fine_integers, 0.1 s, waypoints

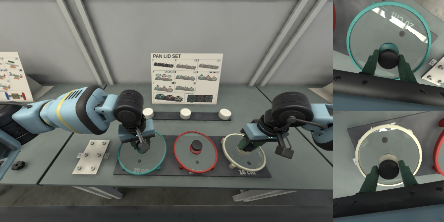R 385 -322 84, 1 0 -100, -3 100 0, 45. L 392 98 83, 0 1 -100, -24 97 1, 41. Base. Head 0 46. Camera 179 0 495, 70 0 -72, 0 -100 0
38455,-32153,8369,-515,31349,-37,4504,39208,9819,8265,3715,-31153,-90,4094,0,0,0,-14,8018

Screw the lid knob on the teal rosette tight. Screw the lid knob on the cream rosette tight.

38452,-32102,8292,10121,29687,-67,4104,39273,9821,8252,-7087,-30551,-35,3944,77,-32,-1,41,7956
